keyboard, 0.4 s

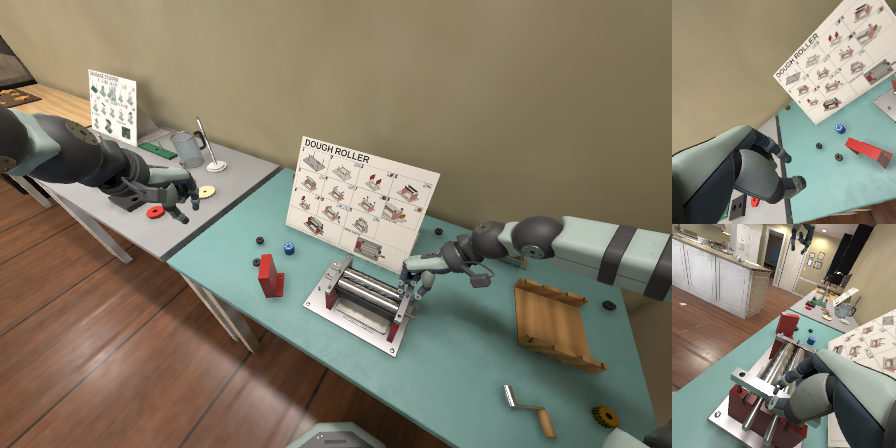R 155 492 264, -26 87 -42, -85 0 52, 3, tips 12 27 104, 13 49 106, 6 37 53, -9 36 47. L -271 309 335, 0 100 0, -16 0 -99, 12, tips 13 -22 105, 13 -56 105, 5 -37 62, -8 -34 55. Base. Camera 1481, 0 71 70, 100 0 0

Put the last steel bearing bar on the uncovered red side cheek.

R> f8 j1 x3
